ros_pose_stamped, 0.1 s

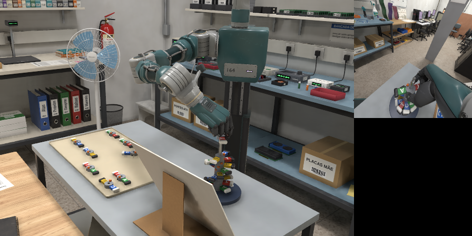R 577 4 1058, -39 16 -91, 37 93 0, 13, tips 15 27 124, 15 65 125, 7 45 63, -10 43 56, -22 41 51. Base. Camera 1581 106 1457, -92 -22 -33, -24 97 2
pose: {position: {x: 0.5772, y: 0.0042, z: 1.0582}, orientation: {x: -0.181, y: -0.960, z: -0.042, w: 0.211}}
gripper: {position: 0.0134}
thumb: {thumb_x: 0.0154, thumb_y: 0.0265, thumb_z: 0.1244}
index: {index_x: 0.0149, index_y: 0.0649, index_z: 0.1253}
middle: {middle_x: 0.0067, middle_y: 0.0450, middle_z: 0.0630}
ring: {ring_x: -0.0104, ring_y: 0.0430, ring_z: 0.0564}
little: {little_x: -0.0222, little_y: 0.0414, little_z: 0.0511}
base: {forward: 0.0000, left: 0.0000, turn_left: 0.000}

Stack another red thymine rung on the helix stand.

pose: {position: {x: 0.5784, y: 0.0040, z: 1.0183}, orientation: {x: -0.182, y: -0.960, z: -0.043, w: 0.210}}
gripper: {position: 0.0000}
thumb: {thumb_x: 0.0163, thumb_y: 0.0400, thumb_z: 0.1212}
index: {index_x: 0.0164, index_y: 0.0527, index_z: 0.1219}
middle: {middle_x: 0.0066, middle_y: 0.0450, middle_z: 0.0629}
ring: {ring_x: -0.0106, ring_y: 0.0432, ring_z: 0.0563}
little: {little_x: -0.0217, little_y: 0.0415, little_z: 0.0513}
